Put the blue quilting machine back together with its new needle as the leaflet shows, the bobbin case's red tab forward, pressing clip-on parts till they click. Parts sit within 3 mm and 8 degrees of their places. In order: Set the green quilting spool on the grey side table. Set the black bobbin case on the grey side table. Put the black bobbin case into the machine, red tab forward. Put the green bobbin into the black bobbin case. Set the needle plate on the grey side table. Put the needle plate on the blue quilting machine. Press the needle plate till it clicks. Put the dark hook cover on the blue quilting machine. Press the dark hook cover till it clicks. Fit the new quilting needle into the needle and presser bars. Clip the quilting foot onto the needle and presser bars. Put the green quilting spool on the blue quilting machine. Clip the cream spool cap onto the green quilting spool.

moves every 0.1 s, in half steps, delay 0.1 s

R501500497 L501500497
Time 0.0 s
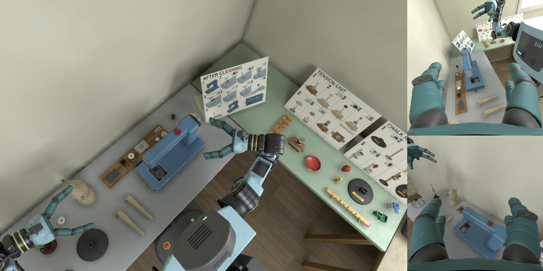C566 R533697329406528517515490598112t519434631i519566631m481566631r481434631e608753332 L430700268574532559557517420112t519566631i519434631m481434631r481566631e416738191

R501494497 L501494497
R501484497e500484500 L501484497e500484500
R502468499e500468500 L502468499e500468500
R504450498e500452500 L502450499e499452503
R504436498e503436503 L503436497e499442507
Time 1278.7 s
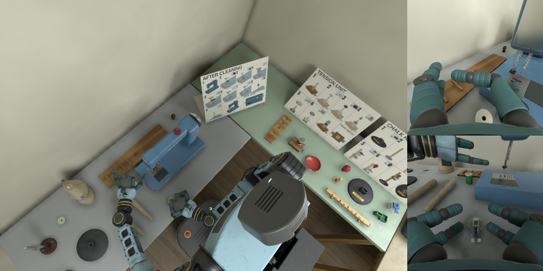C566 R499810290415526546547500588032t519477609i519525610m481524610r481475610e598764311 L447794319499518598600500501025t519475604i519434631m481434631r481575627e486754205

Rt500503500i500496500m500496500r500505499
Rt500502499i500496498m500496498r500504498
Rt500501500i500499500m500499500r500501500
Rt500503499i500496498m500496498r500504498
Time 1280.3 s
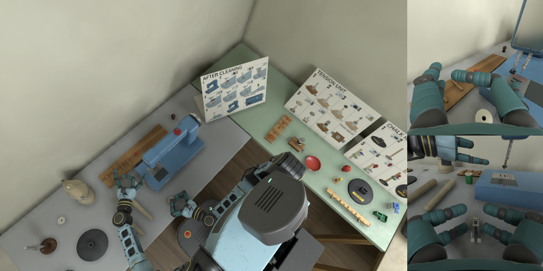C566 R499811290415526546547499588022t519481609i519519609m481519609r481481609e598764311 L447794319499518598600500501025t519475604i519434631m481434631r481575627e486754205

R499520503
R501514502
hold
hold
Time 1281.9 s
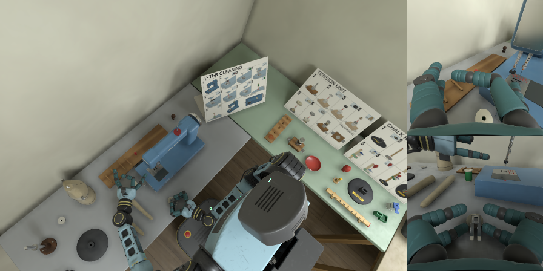C566 R499814290415526545547499588022t519481609i519519609m481519609r481481609e597764310 L447794319499518598600500501025t519475604i519434631m481434631r481575627e486754205

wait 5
Rt500505500i500495500m500495500r500505500
hold
Rt500505500i500495500m500495500r500505500
Rt500505500i500495500m500495500r500505500
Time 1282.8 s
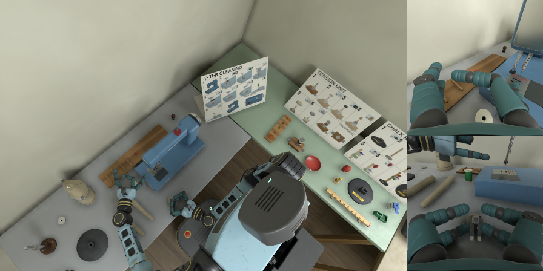C566 R499814290415526546547500588015t519485610i519516609m481515609r481485609e597764310 L447794319499518598600500501025t519475604i519434631m481434631r481575627e486754205

Rt500505500i500495500m500495500r500505500
Rt500505500i500495500m500500499r500501500
Rt500505500i500495500m500501500r500499500
Rt500505500i500495500
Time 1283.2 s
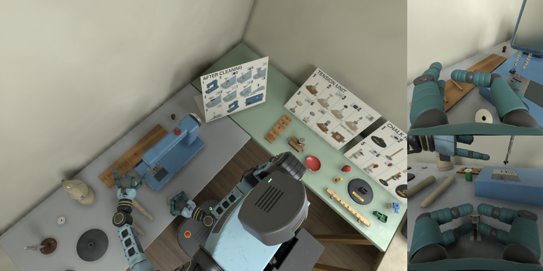C566 R499814290415526545547500588002t519491610i519510609m481513609r481487610e597764310 L447794319499518598600500501025t519475604i519434631m481434631r481575627e486754205

Rt500505500i500495500
Rt500501499i500499499m500498499r500502499
Rt500500498i500499498m500497498r500504498
hold
Rt500502499i500497498m500497499r500504498
Rm500497499
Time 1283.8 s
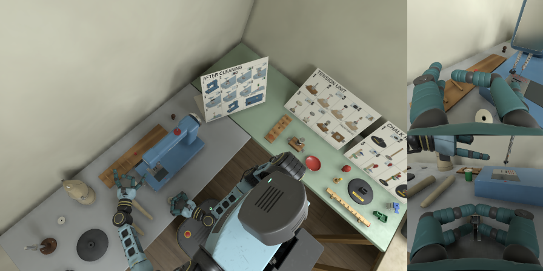C566 R499814290415526546547500588000t519494608i519507608m481512608r481488609e597764310 L447794319499518598600500501025t519475604i519434631m481434631r481575627e486754205

hold
Ri500498499
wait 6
R503496501
R503494501
R503490501t500501499
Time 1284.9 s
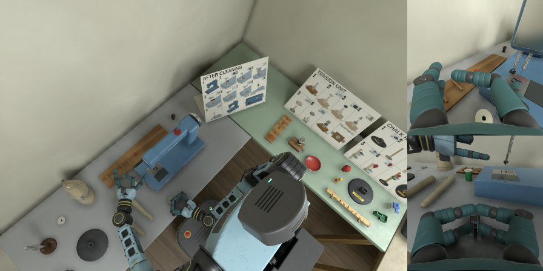C566 R499813290415526546547499588000t519494609i519507609m481512609r481488609e597764310 L447794319499518598600500501025t519475604i519434631m481434631r481575627e486754205

R502486499
R502484499496500495500i500499499
R504482498494500490500
R504484500491500484500e512498514
